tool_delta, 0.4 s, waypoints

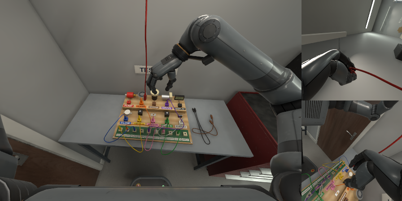R 43 283 313, 0 100 0, -98 0 -18, 37, tips 17 20 123, 26 73 125, 6 74 124, -13 40 67. L 13 -128 397, 63 43 65, -61 78 8, 4, tips 16 -35 123, 24 -57 125, 6 -54 124, -14 -43 56. Base. Head 0 49. Camera 643, 0 75 66, 100 0 0

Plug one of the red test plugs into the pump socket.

R487405496497505513500t500499500i500500500m500499500r500500500 L501499501500500500496t502489497i499508497m500503499r500500500
